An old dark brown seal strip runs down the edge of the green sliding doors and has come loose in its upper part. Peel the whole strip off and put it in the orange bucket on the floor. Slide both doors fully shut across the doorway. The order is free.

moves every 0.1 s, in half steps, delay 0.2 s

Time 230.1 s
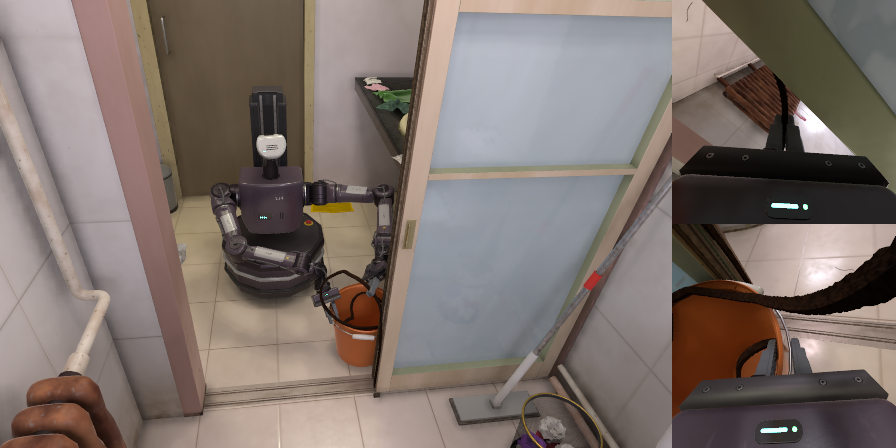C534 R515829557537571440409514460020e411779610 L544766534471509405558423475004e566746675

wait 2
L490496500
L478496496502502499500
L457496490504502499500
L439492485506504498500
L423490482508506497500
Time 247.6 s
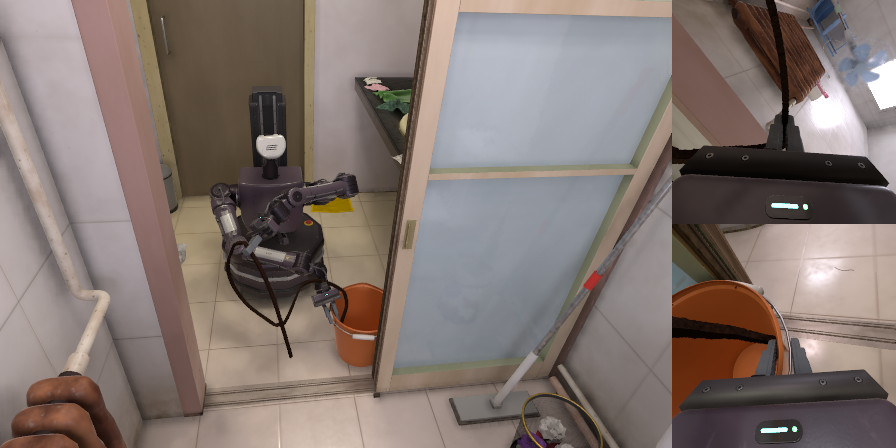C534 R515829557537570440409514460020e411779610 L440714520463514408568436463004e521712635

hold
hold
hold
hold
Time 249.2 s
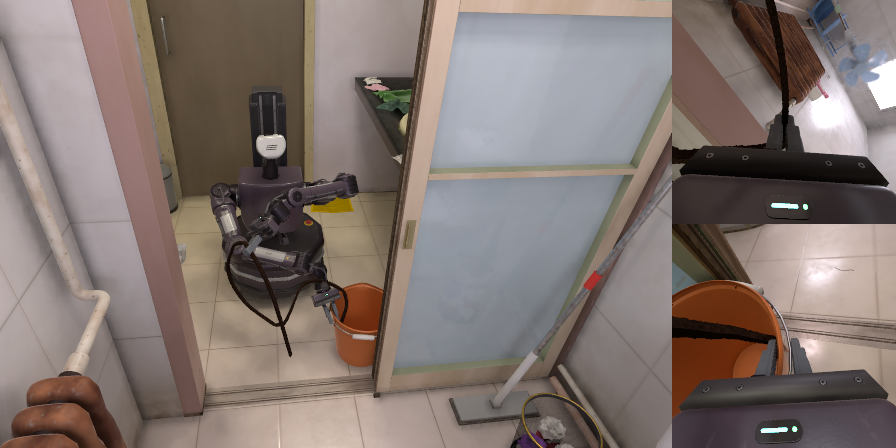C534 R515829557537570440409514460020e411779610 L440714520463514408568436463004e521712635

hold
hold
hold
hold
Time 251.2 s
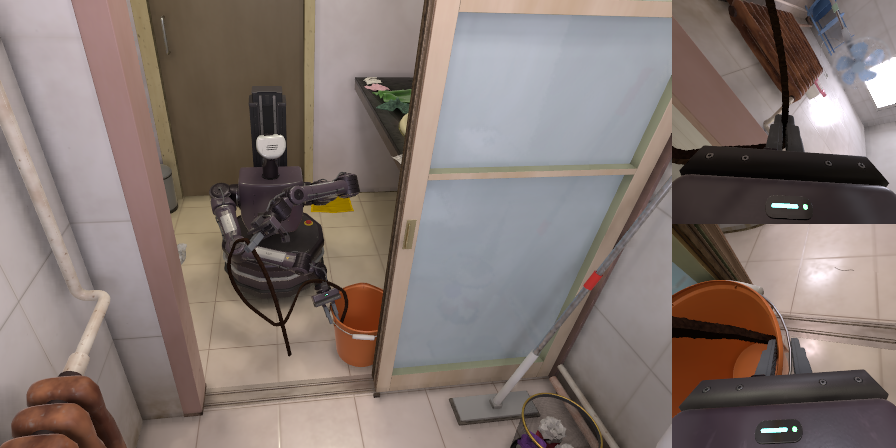C534 R515829557537570440409514460020e411779610 L443709522464512407569436465004e523712636

L546416529489494505500e523484530
L549412530489492505500e523486530
L550412531489492505500e520486530
L547412531489492505500e517486529
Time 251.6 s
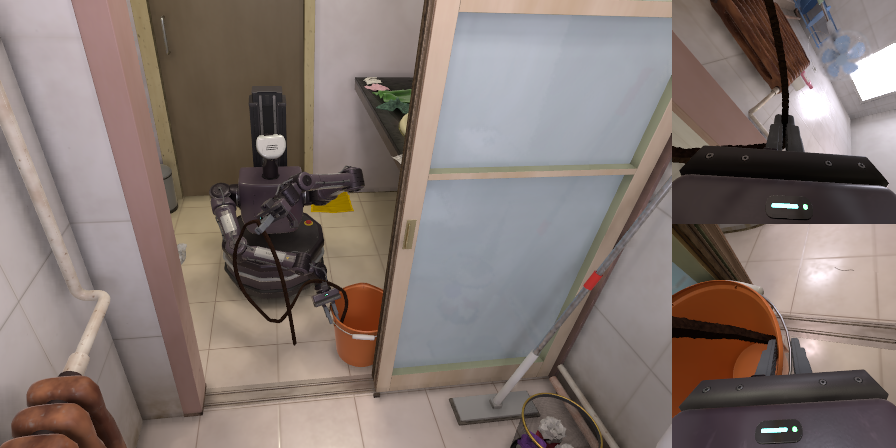C534 R515829557537570440409514460020e411779610 L453691528468504405573437473004e529708644

L548412532490492507500e515488529
L547412531490492507500e512488525
L550412531489492505500e510488525
L548414532487492506500e510488525
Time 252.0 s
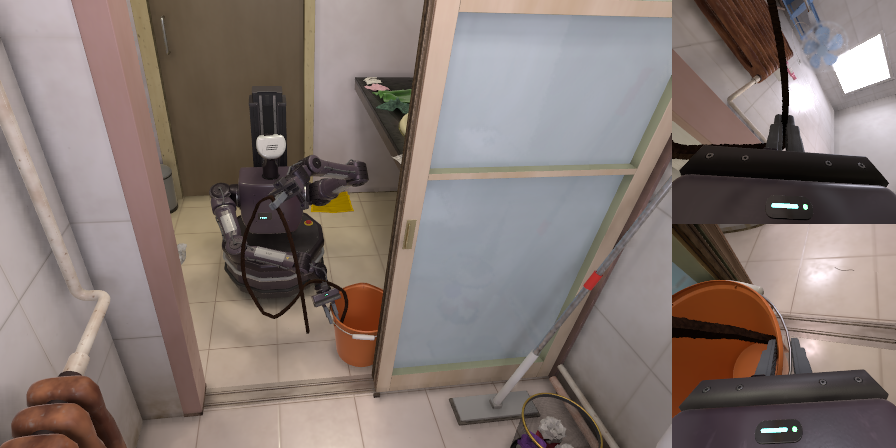C534 R515829557537570440409514460020e411779610 L464672534473495404577439482004e532704650

L550416534487492506500e510490525
L552420537489490505500
L558422543491490504500
L560426546489490505500
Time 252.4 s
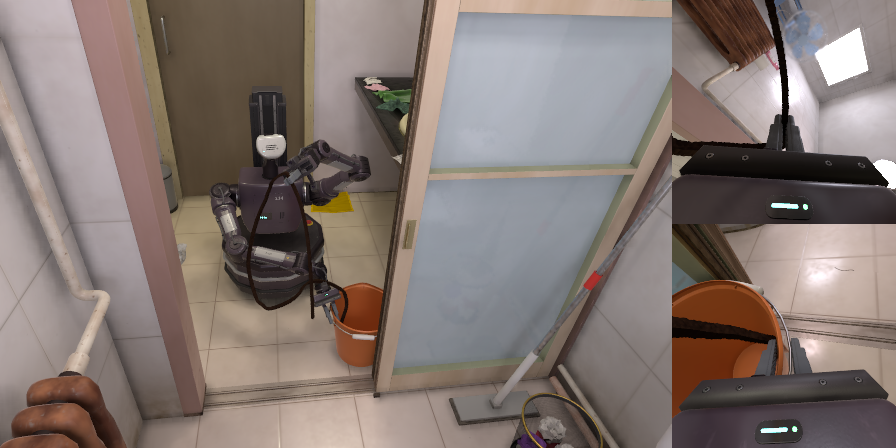C534 R515829557537570440409514460020e411779610 L476654542479486403580441492004e534702656

L561430548488490503500
L561432548488490503500e515496533
L562432549491490504500
L564432551491490504500
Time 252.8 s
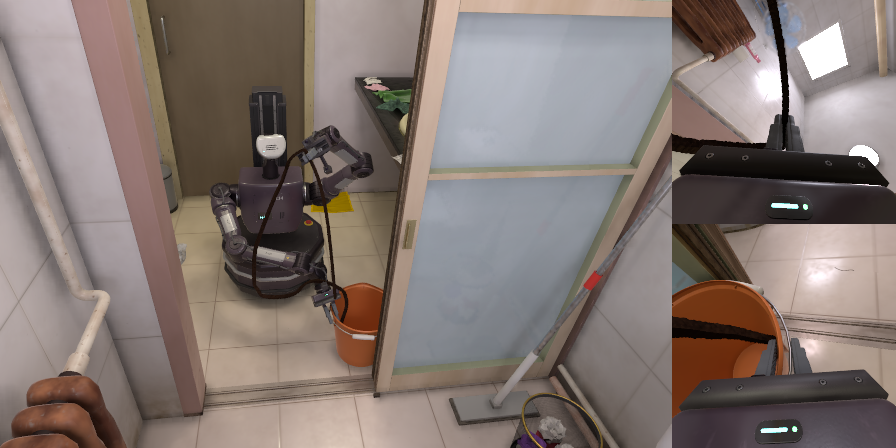C534 R515829557537570440409514460020e411779610 L490639552487478403582443502004e538700663

L562432549488490503500
L562432549488490503500
L561432551488490503500
L561432551489490505500e503500508
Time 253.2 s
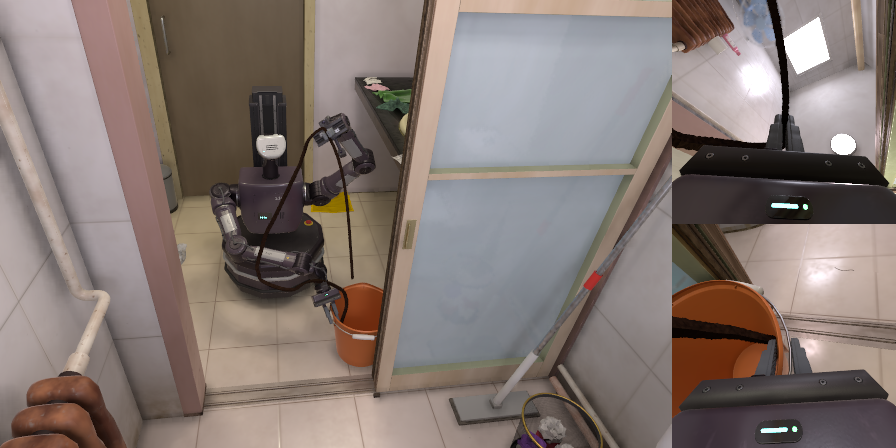C534 R515829557537570440409514460020e411779610 L505624562494470405583446512004e540700669

L562432549489490505500e502502499
L562432549491490504500e494496502
L564432551489490502500
L560430553488490503500
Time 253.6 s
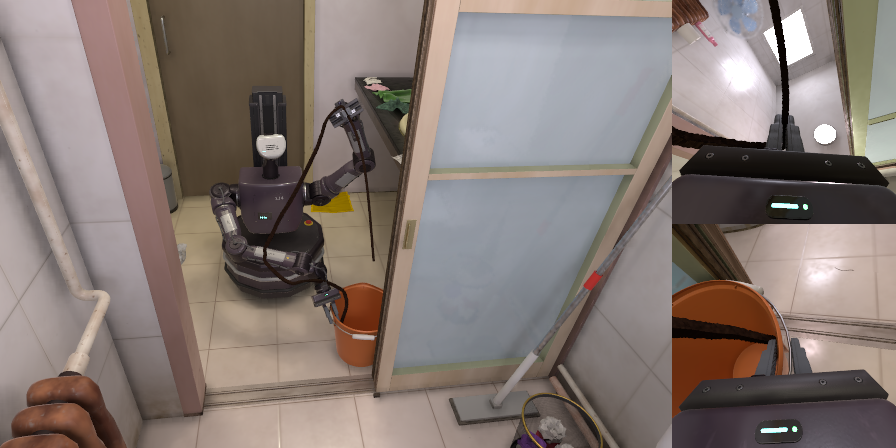C534 R515829557537570440409514460020e411779610 L519610573502463407584449522004e539698670

L561434551489490505500e485488503
L553438546489492505500e483488500
L544446540489492502500e482488498
L526452538491494501500e482490498
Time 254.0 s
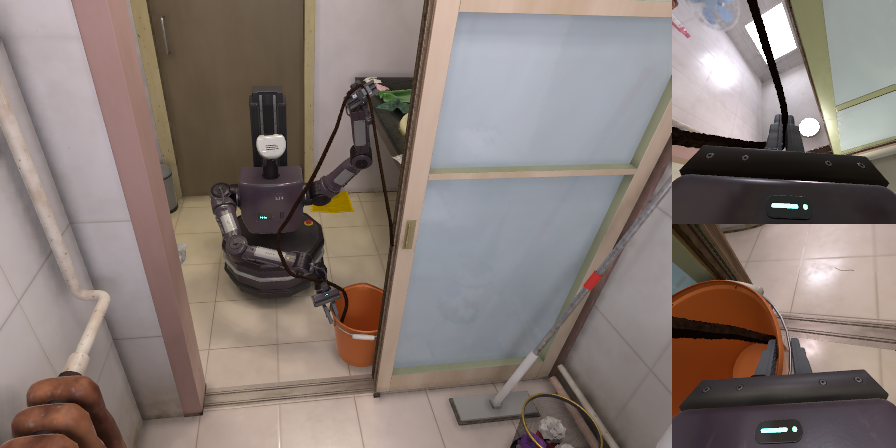C534 R515829557537570440409514460020e411779610 L533597582509457410583454530004e535695672

L512462533491496501500e488494501
L499470527
hold
hold
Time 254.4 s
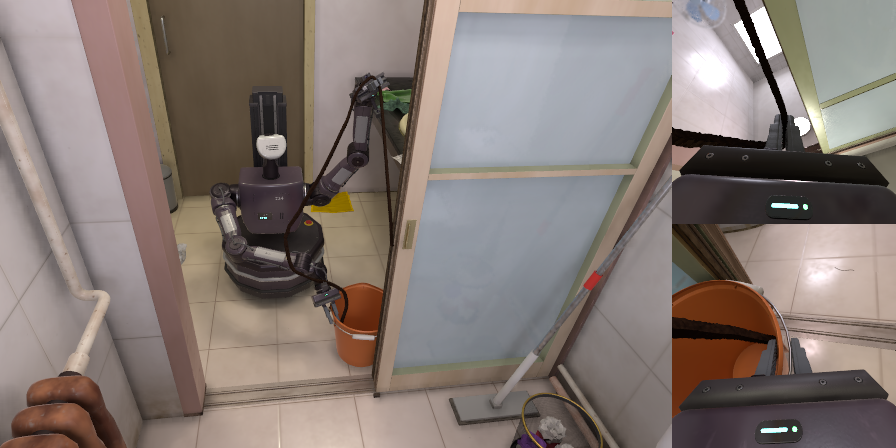C534 R515829557537570440409514460020e411779610 L540593585513456411583456534004e533693672

hold
hold
hold
hold
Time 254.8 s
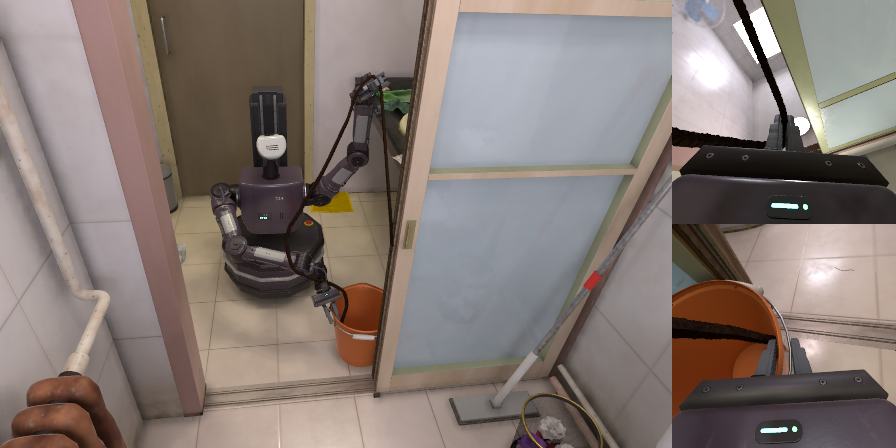C534 R515829557537570440409514460020e411779610 L540593585513456411583456534004e532693672

hold
hold
hold
hold
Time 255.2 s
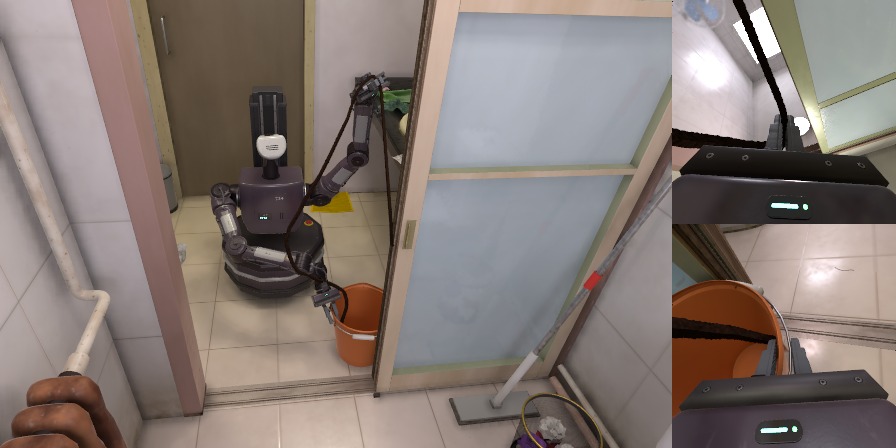C534 R515829557537570440409514460020e411779610 L540593585513456411583456534004e532693672

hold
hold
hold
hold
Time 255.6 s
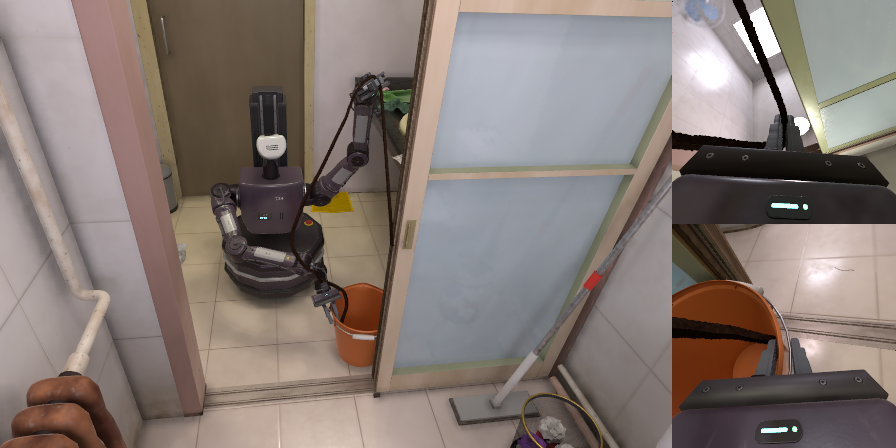C534 R515829557537570440409514460020e411779610 L540593585513456411583456534004e532693672

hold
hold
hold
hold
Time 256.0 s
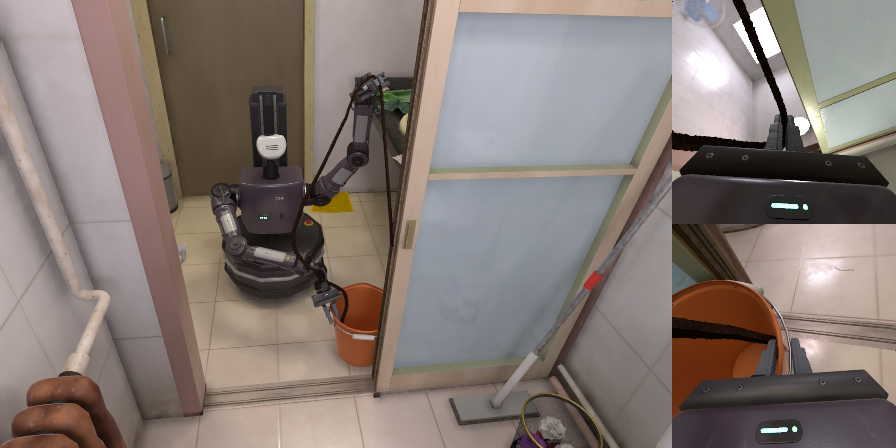C534 R515829557537570440409514460020e411779610 L540593585513456411583456534004e532693672

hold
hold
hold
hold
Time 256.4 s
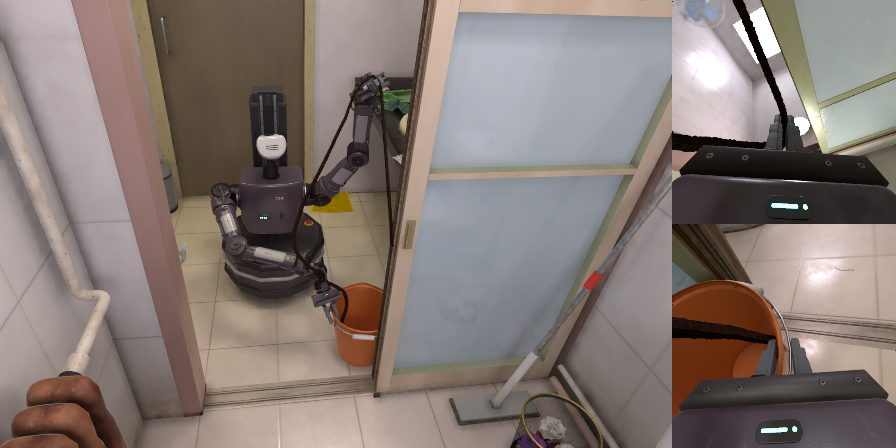C534 R515829557537570440409514460020e411779610 L540593585513456411583456534004e533693672

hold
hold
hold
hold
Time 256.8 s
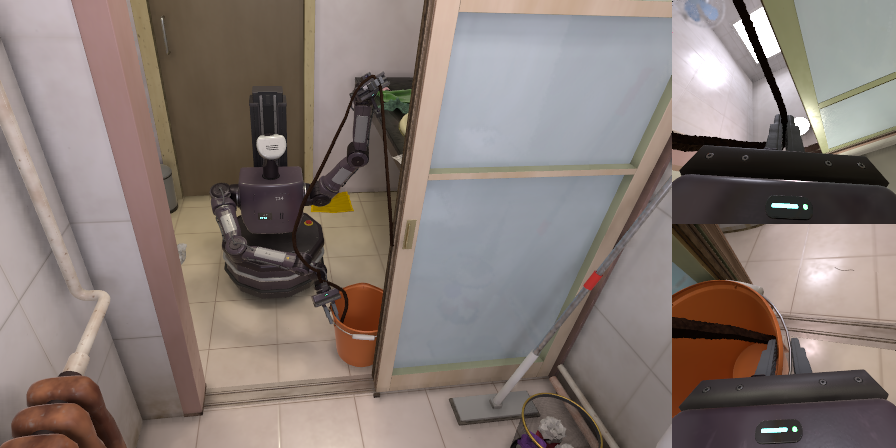C534 R515829557537570440409514460020e411779610 L540593585513456411583456534004e533693672

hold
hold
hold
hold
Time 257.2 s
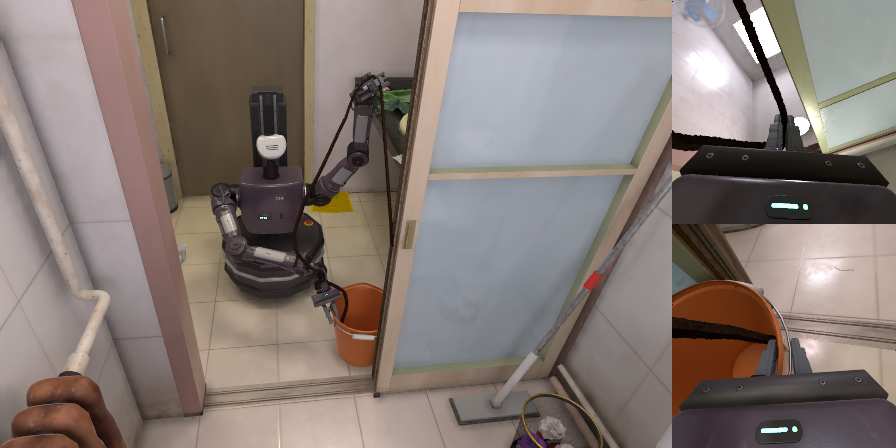C534 R515829557537570440409514460020e411779610 L540593585513456411583456534004e533693672

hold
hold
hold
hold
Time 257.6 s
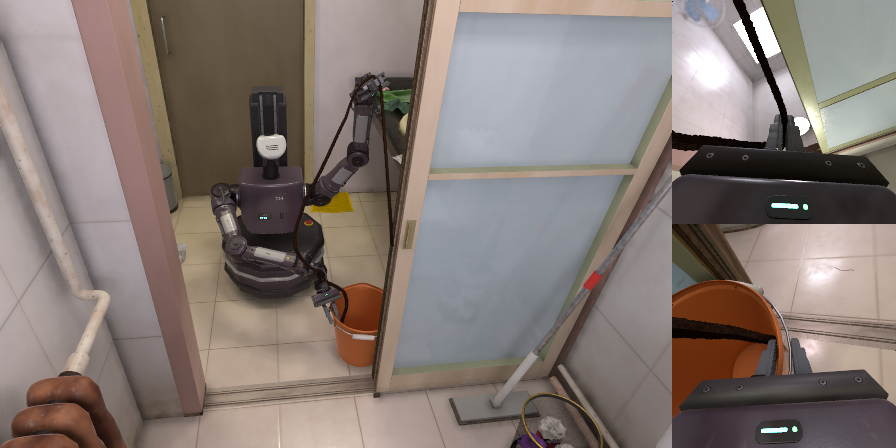C534 R515829557537570440409514460020e411779610 L540593585513456411583456534004e533693672

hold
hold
L483478514493502497500
R498496501499500498510 L476480507
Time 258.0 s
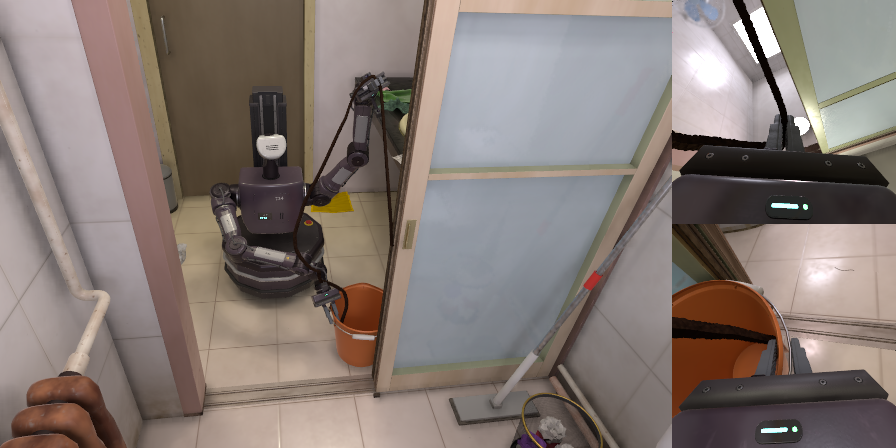C534 R515829557537570440409514460020e411779610 L540593585513456411583456534004e533693672

R498496501499500498504 L467480498493502497500
R498496501499500498521 L462482490493504497500
R499494503 L460484484495504496500
R498492504500500500518 L459484479495504496500
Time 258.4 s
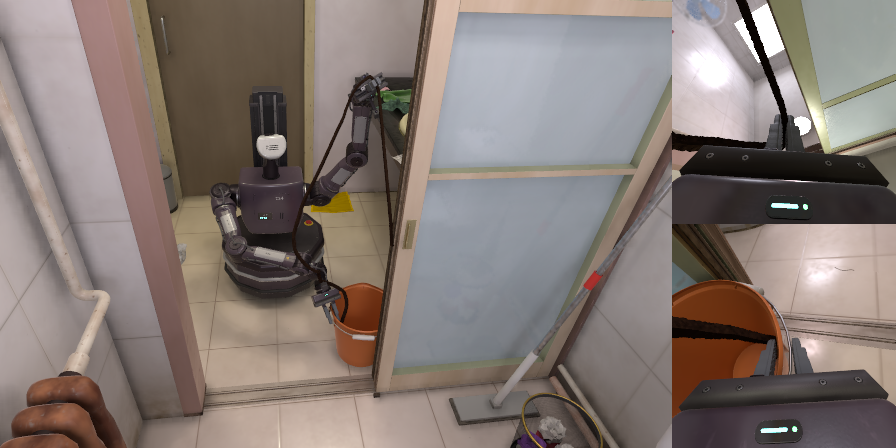C534 R515829557537570440409514460030e411779610 L536593582511456411583455533004e531693670

R492482510 L457484479495504496500
R487472521499500498500 L458486478493504497500
R483464528 L457488476495504496500
R478460532 L459490475495504496500
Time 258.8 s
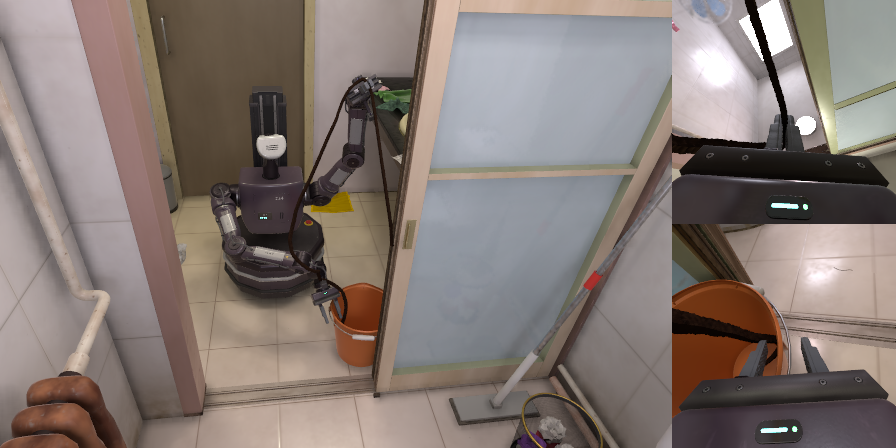C534 R514826560537570439409514460048e409779609 L529593574509455411583454531004e527692666

R471464529497496502500 L460490476496504498500
R464474522494492506500 L463492477496504498500
R454488507492486513500 L468490485496504498500
R445500497490480517500 L476490492
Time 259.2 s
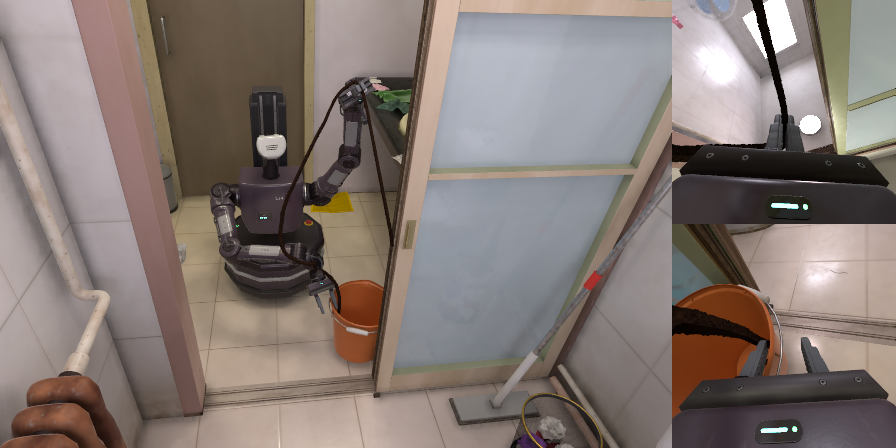C534 R508820566538570439410511457048e404781608 L523593568506455411583453529004e523691662

R441506492488476518500
R438510491487474521500 L486490505
R437512489486474522500
R438518491485476520500
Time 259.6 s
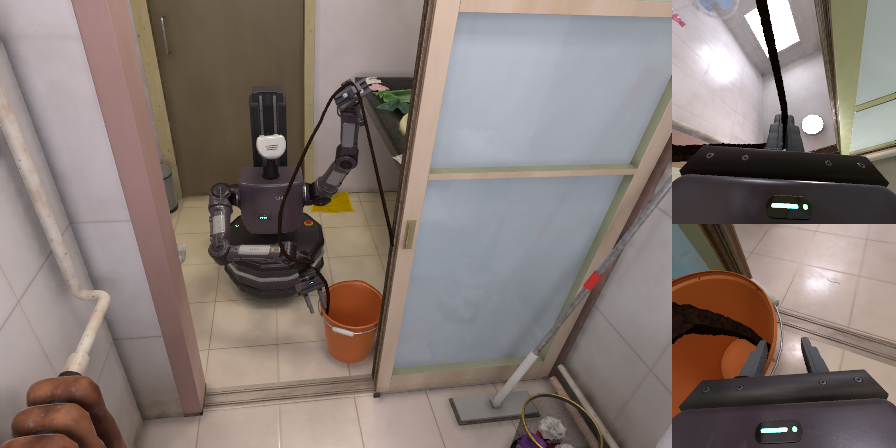C534 R495822564538570440419493442048e392779604 L521593566505454411584453529004e521691661

R441530494485474520500
R443542498485474520500
R446540498485474517500
R445538501485474517500
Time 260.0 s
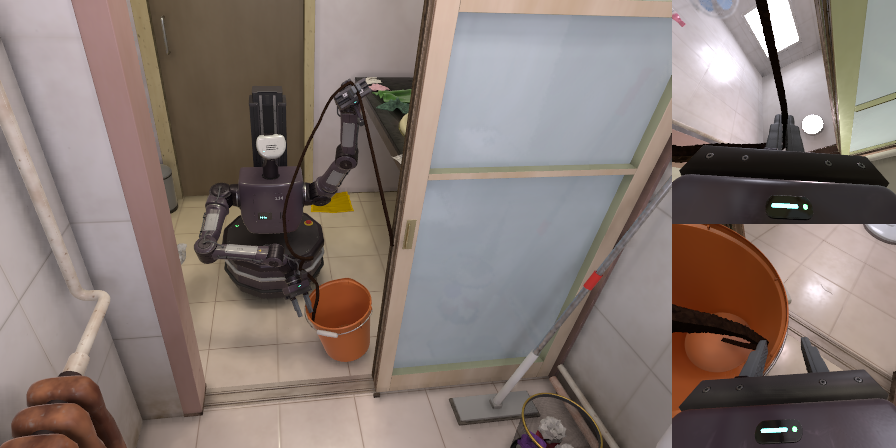C534 R482828563539569439434474429048e378775602 L521593565505455411584453529004e521691661

R444540499483472518500
R446540498483472518500
R448538499485474517500
R454534500486478515500
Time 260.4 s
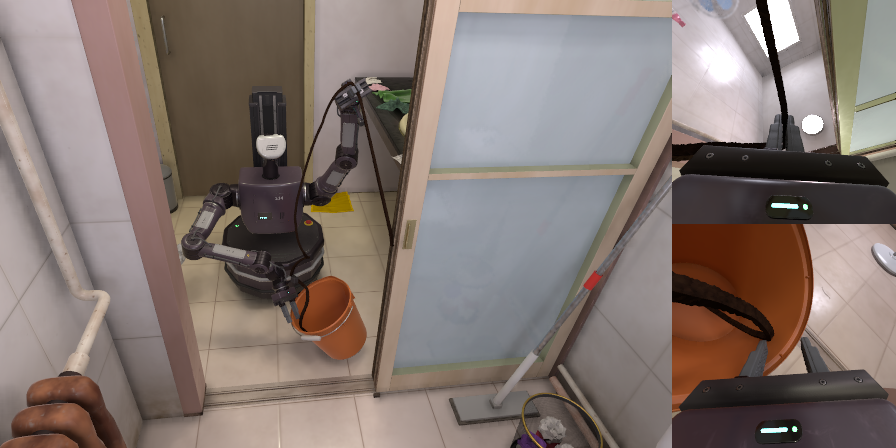C534 R470837563542567439454458422048e365771603 L521593565505455411584453529004e521691661

R464524500489482512500
R477514501493488507500
R488506501
hold
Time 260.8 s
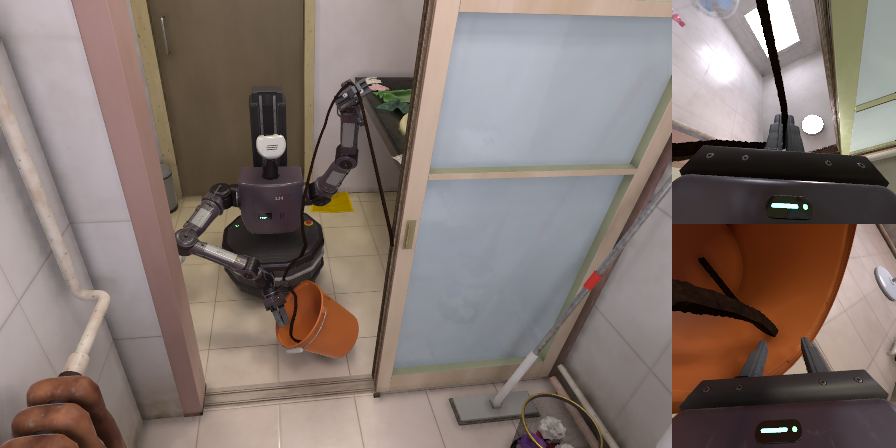C534 R462843563544567440470448420048e358768605 L521593565505455411584453529004e521691661

hold
hold
hold
hold
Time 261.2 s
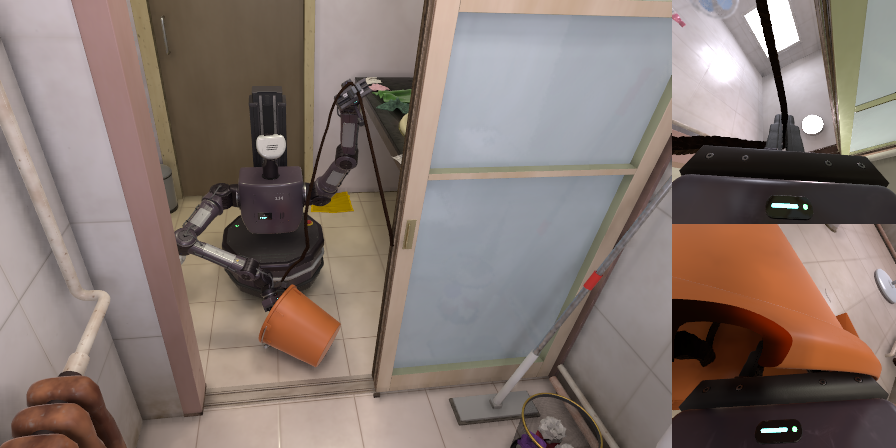C534 R462843563544566439470447421048e358768605 L521593565505455411584453529004e521691661

hold
hold
hold
hold
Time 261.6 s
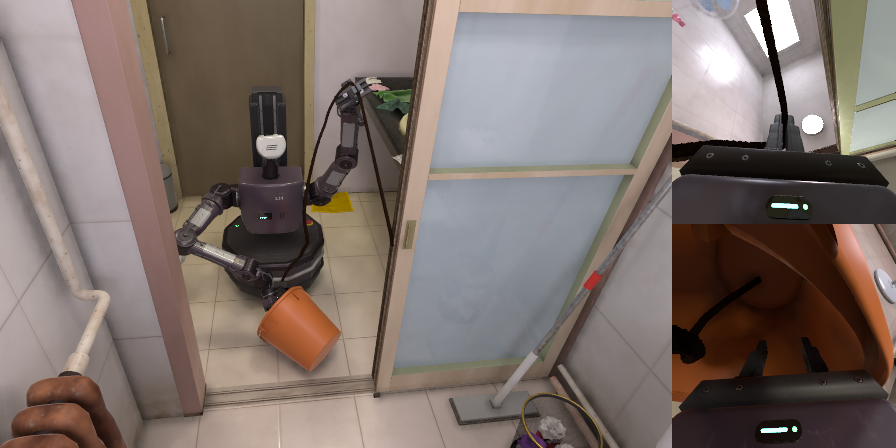C534 R462843563544566439470447421048e358768605 L521593565505455411584453529004e521691661

hold
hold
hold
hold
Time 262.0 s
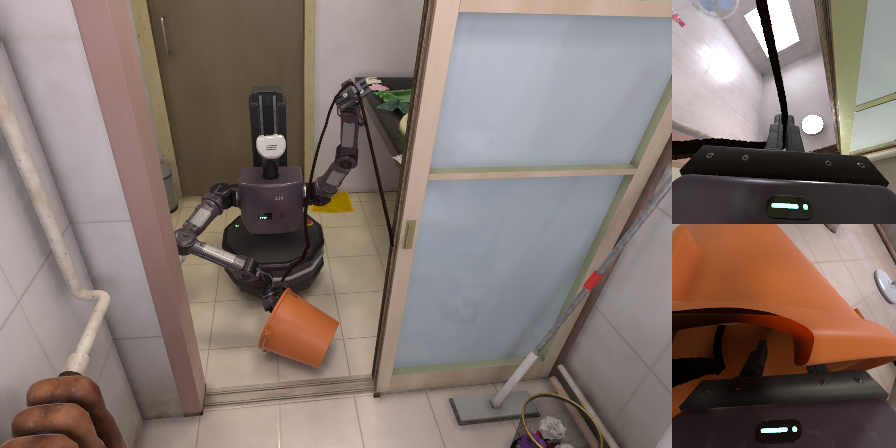C534 R462843563544566439470447421048e358768605 L521593565505455411584453529004e521691661

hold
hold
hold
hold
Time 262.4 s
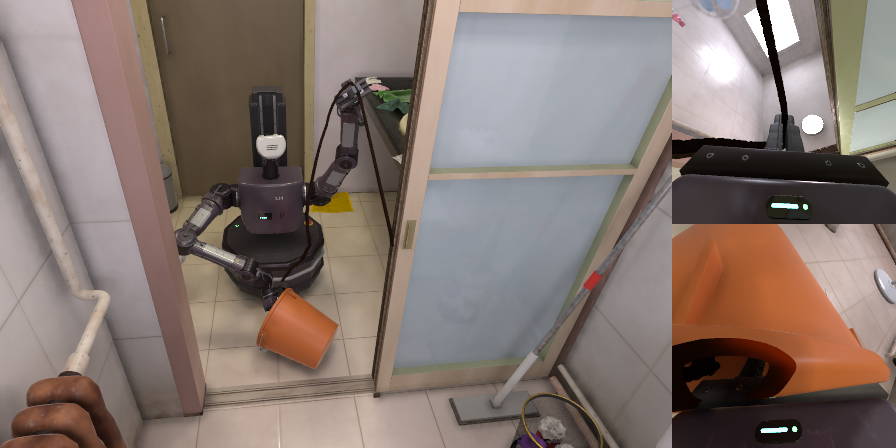C534 R462843563544566439470447421048e358768605 L521593565505455411584453529004e521691661

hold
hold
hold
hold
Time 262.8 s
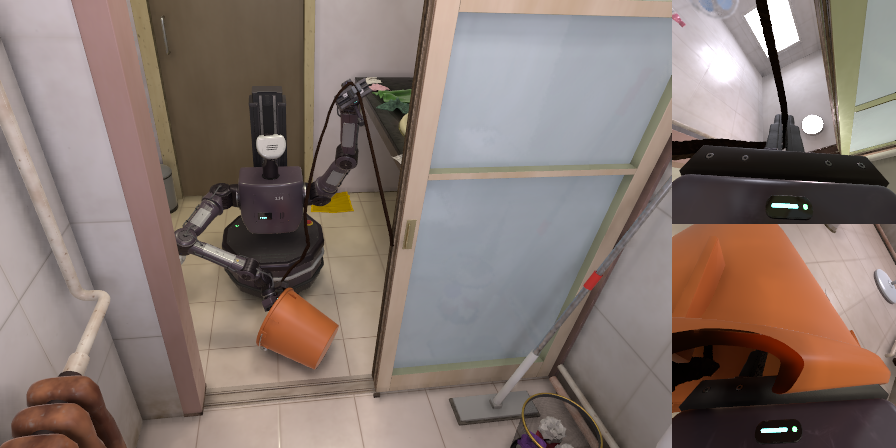C534 R462843563544566439470447421048e358768605 L521593565505455411584453529004e521691661

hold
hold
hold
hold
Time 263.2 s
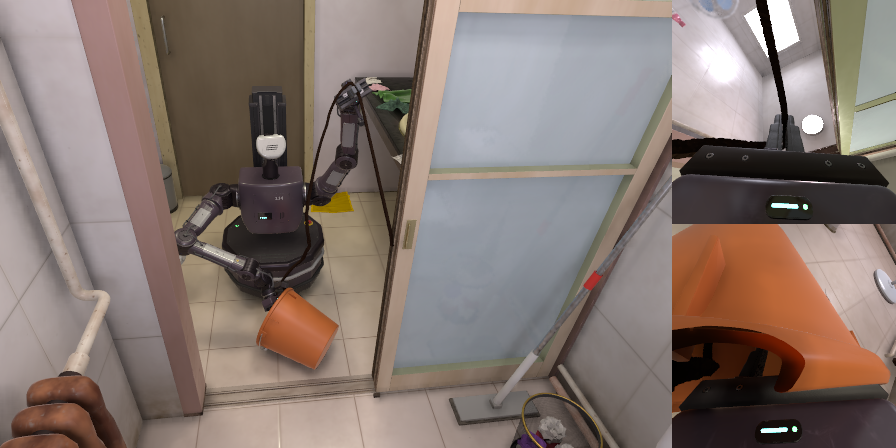C534 R462843563544566439470447421048e358768605 L521593565505455411584453529004e521691661

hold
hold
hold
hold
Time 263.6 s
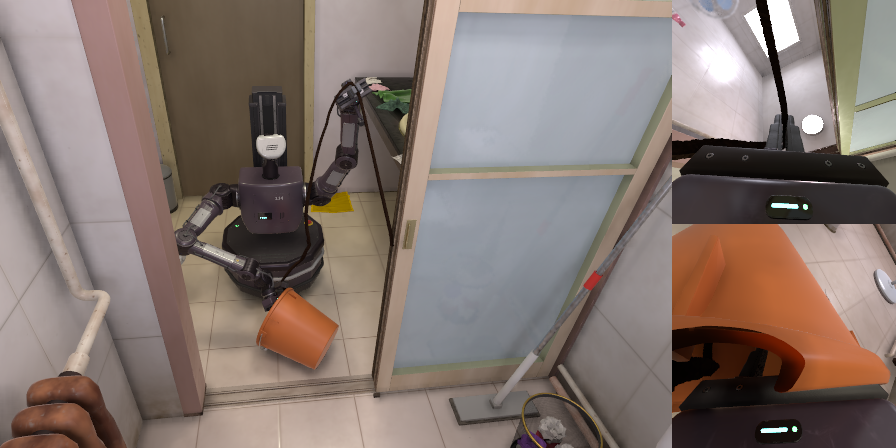C534 R462843563544566439470447421048e358768605 L521593565505455411584453529004e521691661

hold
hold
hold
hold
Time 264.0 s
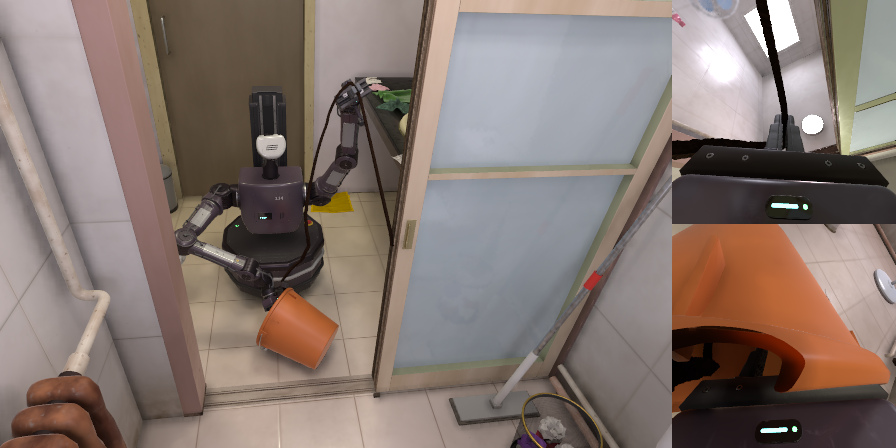C534 R462843563544566439470447421048e358768605 L521593565505455411584453529004e521691661

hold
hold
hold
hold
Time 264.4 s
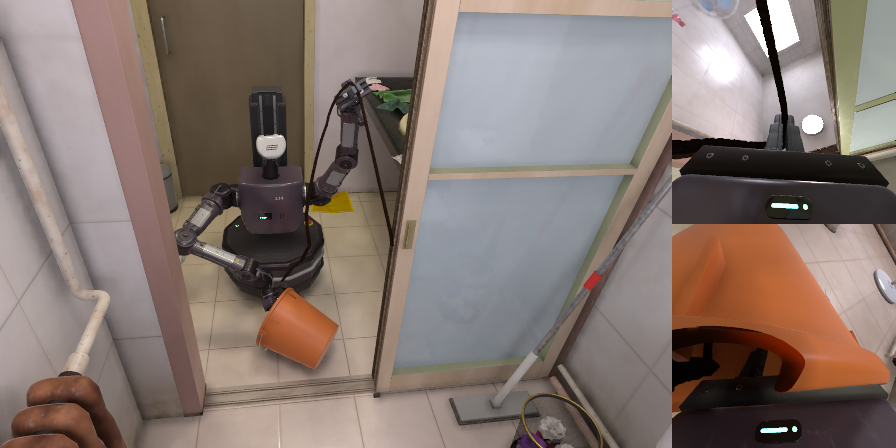C534 R462843563544566439470447421048e358768605 L521593565505455411584453529004e521691661

R494496502
R487496506
R475494512
R465494516
